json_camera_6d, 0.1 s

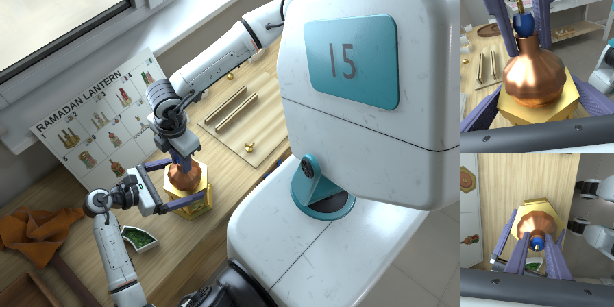R -127 27 854, 0 51 86, 71 60 -35, 28. L -120 70 939, 77 -19 60, 52 73 -43, 119. Base. Camera 978, 0 -51 -86
{"right": {"position": [-0.127, 0.027, 0.854], "rotation": [0.701, -0.613, 0.364, 0.713, 0.604, -0.355], "gripper": 0.028}, "left": {"position": [-0.120, 0.070, 0.939], "rotation": [0.358, -0.650, -0.670, 0.522, 0.734, -0.434], "gripper": 0.119}, "base": [0.000, 0.000, 0.000]}

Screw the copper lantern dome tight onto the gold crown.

{"right": {"position": [-0.127, 0.026, 0.856], "rotation": [0.708, -0.608, 0.361, 0.707, 0.610, -0.358], "gripper": 0.018}, "left": {"position": [-0.120, 0.073, 0.943], "rotation": [0.360, -0.652, -0.668, 0.521, 0.734, -0.435], "gripper": 0.109}, "base": [0.000, 0.000, 0.000]}
